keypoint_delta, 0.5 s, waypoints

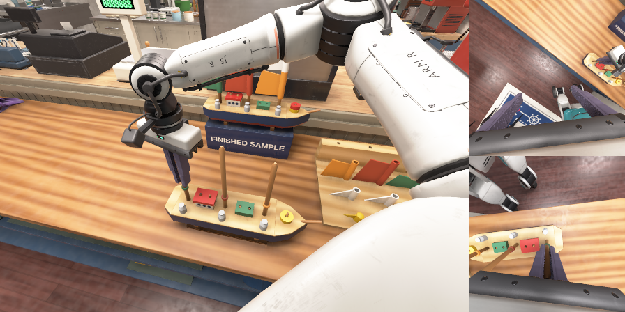R -133 384 314, -1 100 -1, -89 0 46, 11. L -422 30 81, 0 100 0, 84 0 53, 128. Base. Head -32 44. Camera 547, 0 69 72, 100 0 0

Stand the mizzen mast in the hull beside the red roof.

R500513500519499491482499510 B500500500 E501500
